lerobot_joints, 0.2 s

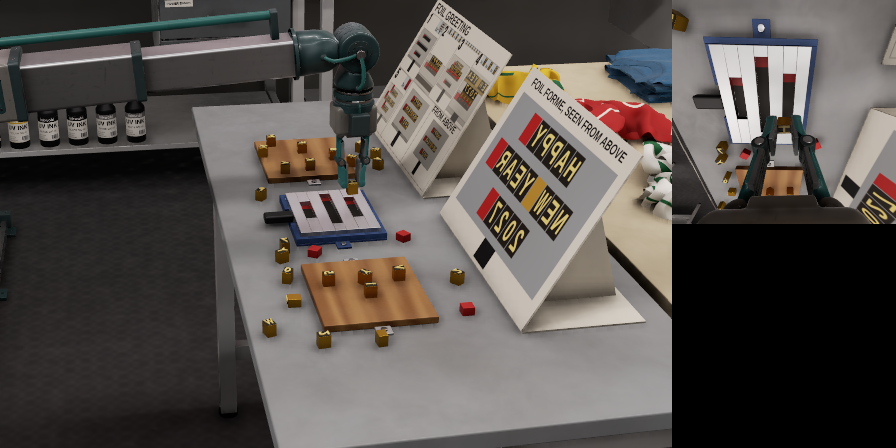R joints 1 94 163 222 0 -94 86, 893 -12 82, 0 0 -100, 100 5 0, 17. Torso joints 561. Base. Camera 482 -1742 808, 20 89 -42, 98 -21 2
{"j1.pos": 0.9, "j2.pos": 94.0, "j3.pos": 163.5, "j4.pos": 221.9, "j5.pos": 0.1, "j6.pos": -94.1, "j7.pos": 86.4, "grip.pos": 18, "t1.pos": 560.9, "forward.pos": 0.0, "left.pos": 0.0, "turn_left.pos": 0.0}

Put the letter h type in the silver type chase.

{"j1.pos": 1.8, "j2.pos": 92.3, "j3.pos": 166.7, "j4.pos": 224.7, "j5.pos": 0.2, "j6.pos": -92.4, "j7.pos": 89.0, "grip.pos": 7, "t1.pos": 561.0, "forward.pos": 0.0, "left.pos": 0.1, "turn_left.pos": 0.0}
